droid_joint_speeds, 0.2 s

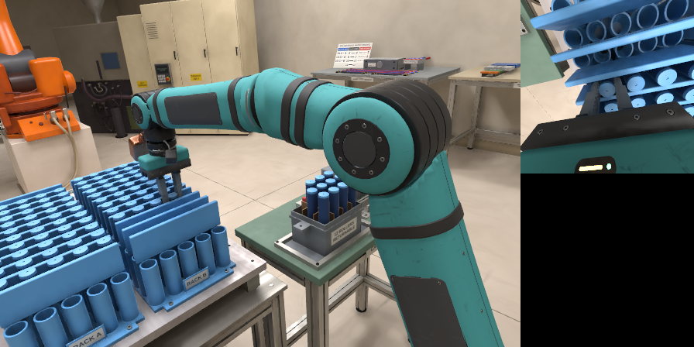R joints 18 16 80 0 83 5, 784 -242 160, 0 0 -100, 39 92 0, 26. Camera 211 358 536, 43 -82 -38, -90 -44 -8

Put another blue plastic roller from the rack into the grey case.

[0.00, 0.00, -0.02, 0.00, 0.02, 0.00, 1.00]
